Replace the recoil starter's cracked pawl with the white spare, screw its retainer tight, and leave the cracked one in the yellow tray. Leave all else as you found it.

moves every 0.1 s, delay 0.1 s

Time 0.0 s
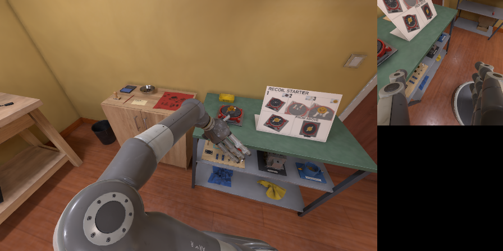C542 R552624364572568513516501401152t500408676i530590678m500590678r470590678e466560265

hold
R500498500
R500493500e500493500
R500487500e500486500
R500481500e500481500
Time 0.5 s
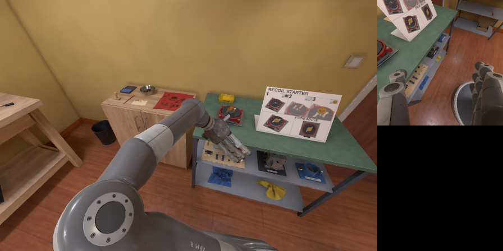C542 R552624364572568513516501401152t500408676i530590678m500590678r470590678e467561265

R500476500e501479499
R500475500e501479499
R501478500e500480500
R501481500e500480500
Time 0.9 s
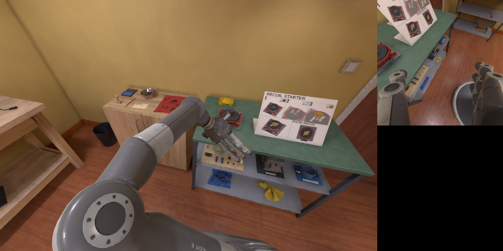C542 R552622364572568513516501401152t500408676i530590678m500590678r470590678e467561264

R500481500e500481500
R500482500e499482500
R500482500e499481500
R501480500e500480500
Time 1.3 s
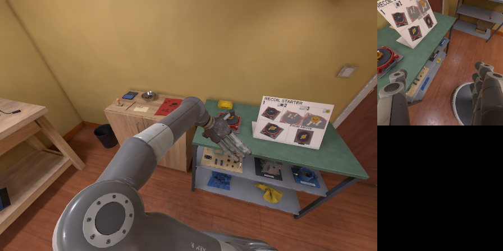C542 R552622364572568513516501401152t500408676i530590678m500590678r470590678e467561264

R501479500e500480500
R500480500e500480500
R500481500e500480500
R500481500e500480500
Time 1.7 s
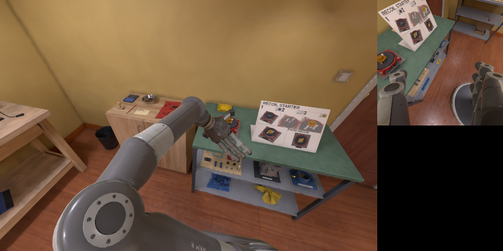C542 R552622364572568513516501401152t500408676i530590678m500590678r470590678e467561264

R500482499e499481500
R500487500e499482501
R500493500e499489501
hold
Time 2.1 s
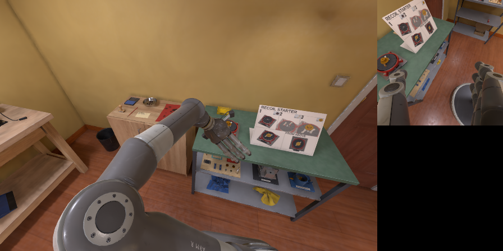C542 R552624364572568513516501401152t500408676i530590678m500590678r470590678e466560265

hold
hold
hold
hold
B503500498
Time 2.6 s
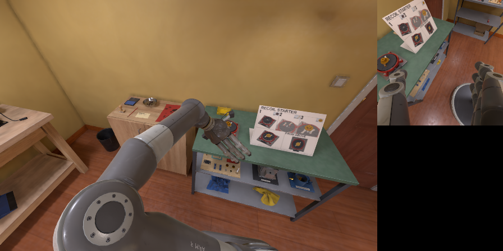C542 R552624364572568513516501401152t500408676i530590678m500590678r470590678e466560265

B510500493
B521500485
B531499478
R502501502 B540499472
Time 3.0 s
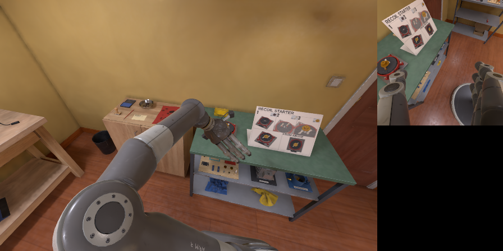C542 R552624364572568513516501401152t500408676i530590678m500590678r470590678e466560263

B547499468
R501500501 B554498462
B560498457
B564497456
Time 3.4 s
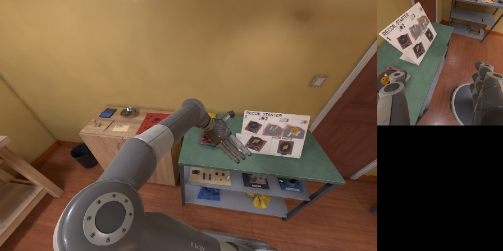C542 R552624364572568513516501401152t500408676i530590678m500590678r470590678e466560260

B565497455
B565497456
B564497457
B562498458
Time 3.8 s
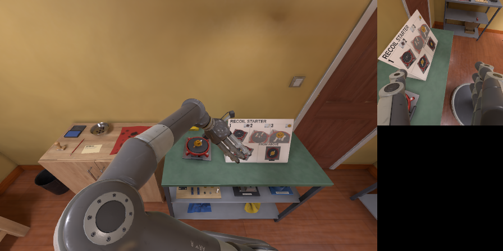C542 R552624364572568513516501401152t500408676i530590678m500590678r470590678e467560265

B557498461
B551498463
B543498470
B535499477
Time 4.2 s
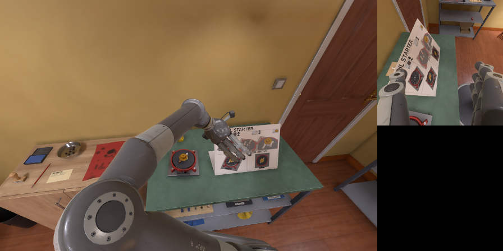C542 R552624364572568512516501401152t500408676i530590678m500590678r470590678e466560261

B526499484
R499499498 B515499490
B505500496
hold
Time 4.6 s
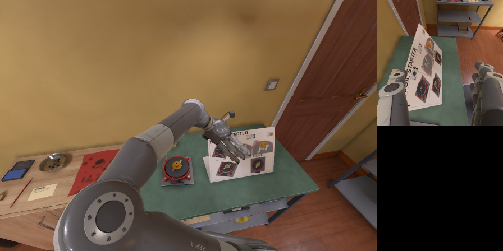C542 R552624364572568512516501401152t500408676i530590678m500590678r470590678e466560264

hold
hold
hold
hold
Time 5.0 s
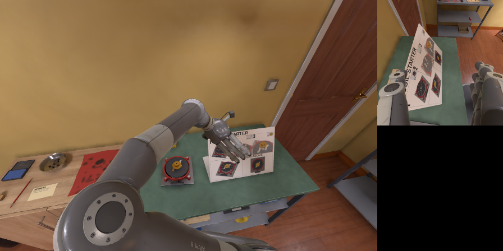C542 R552624364572568513516501401152t500408676i530590678m500590678r470590678e466560265

hold
hold
R491505502500499503500t500505500i500495500m500495500r500495500
R481510503501497506500t500512500i500488500m500488500r500488500
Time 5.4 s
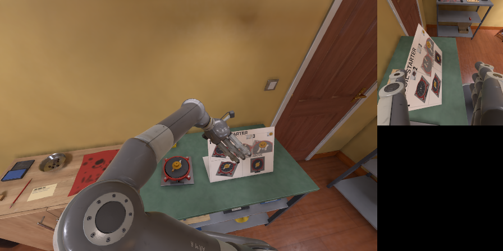C542 R551624364572568513516501401152t500408676i530590678m500590678r470590678e466560265

R477512504502496511500i500489500m500489500r500489500
R477511503504495516500t500510499i500490499m500490499r500490499
R479508503505494518500t500508499i500490499m500490499r500490499
R482506502505494518500t500507500i500489500m500489500r500489500e535465487
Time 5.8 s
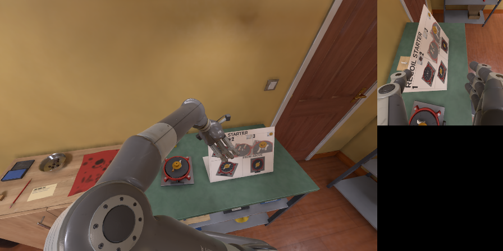C542 R541630366557580521522509403131t500421676i530576678m500576678r470576678e471554261

R482506503505493519500t500506500i500488500m500488500r500488500e540465489
R483506503505493519500t500507500i500488500m500488500r500488500e541468490
R483505503505494518500t500507500i500488500m500488500r500488500e543471492
R482506503505494518500t500508499i500488500m500488500r500488500e540476494
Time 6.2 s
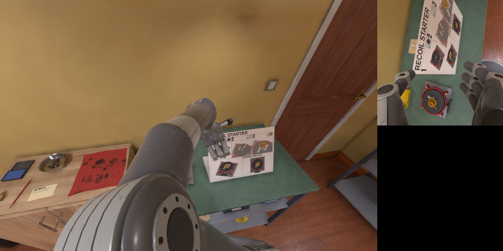C542 R532633368530590531527524407109t500429676i530561678m500561678r470561678e487540256

R482506503505493518500t500509499i500488500m500488500r500488500e537480495
R479506503505493518500t500510500i500488500m500488500r500488500e537483498
R473508505505492516500t500510500i500488500m500488500r500488500e535485502
R466511507505491514500t500511500i500488500m500488500r500488500e538486508
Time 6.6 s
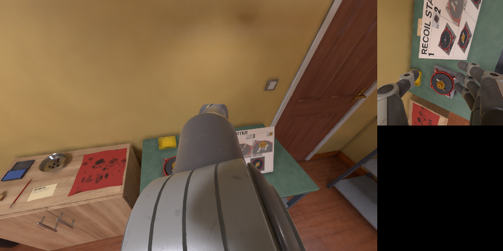C542 R522636370502592540528538412085t500438676i530547678m500547678r470547678e504531254

R458514508503492509500t500511500i500489500m500489500r500489500e530490513
R456515508501492504500t500511500i500495500m500495500r500495500e507499516
R455517509499492501500t500512500i500496500m500496500r500496500e485506518
R457520509497492499500t500512500
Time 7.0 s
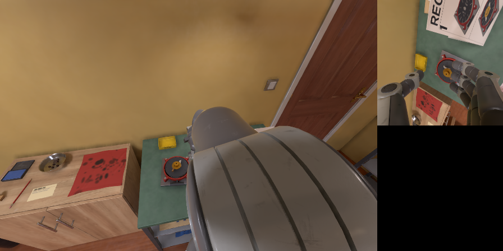C542 R503642373487590542534544417063t500450676i530536678m500536678r470536678e513527259

R462523508491493497500t500512500
R467525508485494494500t500503499i500497499m500497499r500497499
R472529508482494492500t500502500i500499500m500499500r500499500
R477532506482494492500t500504500i500498500m500498500r500498500
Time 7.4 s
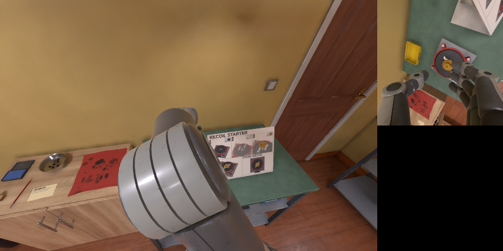C542 R487652377490596525545527415050t500460676i530534678m500534678r470534678e496537271

R485533504484495494500t500511498i500496499m500496499r500496499
R489534503487497495500t500501500i500501500m500501500r500501500
R493532502492498496500t500500501
R497527501496498498500t500497501
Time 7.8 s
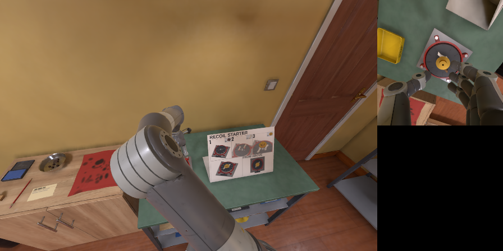C542 R480668378499600502552502415043t500466675i530532677m500532677r470532677e482552287

R500515500
hold
R500500500
hold
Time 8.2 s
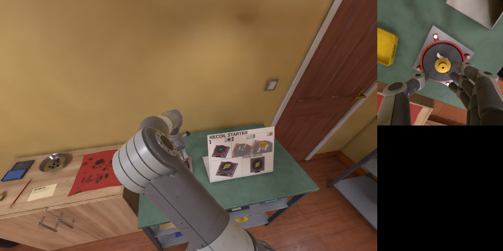C542 R480673378500600500553500415047t500464676i530534678m500534678r470534678e479557291

hold
R504509501
R507520502
R506525502
R503523501
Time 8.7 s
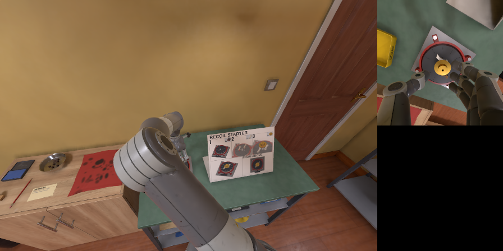C542 R481678379500600500553500415047t500464676i530534678m500534678r470534678e478559293

R501518500
R500514499
R500508499
hold
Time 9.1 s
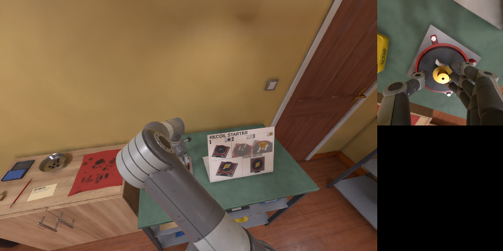C542 R482687379500600500553500415047t500464676i530534678m500534678r470534678e477564296

hold
Rt500503500i500498500m500498500r500498500
Rt500511500i500490500m500490500r500490500
Rt500512500i500489500m500489500r500489500
Rt500512500i500489500m500489500r500489500
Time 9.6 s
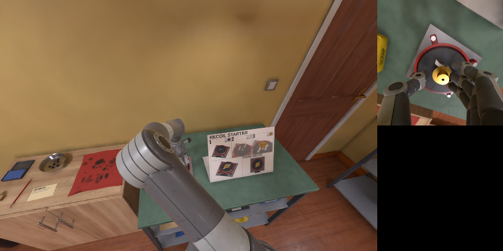C542 R482687379500600500553500415038t500469676i530529678m500530678r470529678e477564296

R500500501t500512500i500488500m500502500r500488500
Rt500502499i500501500m500498499r500501500
Rt500506497i500500499m500494498r500500499
Rt500511494i500498498m500488497r500497498
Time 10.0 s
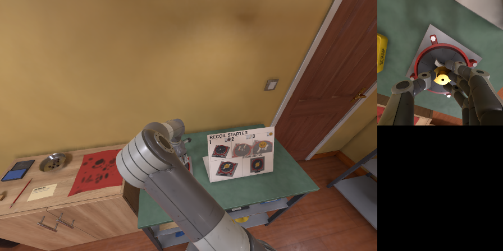C542 R482687379500600500553500415027t500479676i530520678m500530679r470521678e477564296

R500500500t500515493i500493497m500487496r500493497
hold
Rt500511496i500494499m500485497r500494499
R499499500500498500500t500512495i500496499m500484496r500494498
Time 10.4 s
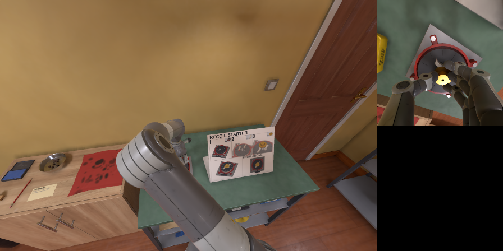C542 R482687379500600500553500415020t500484673i530516675m500528678r470518676e477564296

R499499500500496500500
R499500500500492500500t500513495i500497500m500483496r500493498
R498500500500487501500i500498500m500483495
R497499500500481501500t500513495
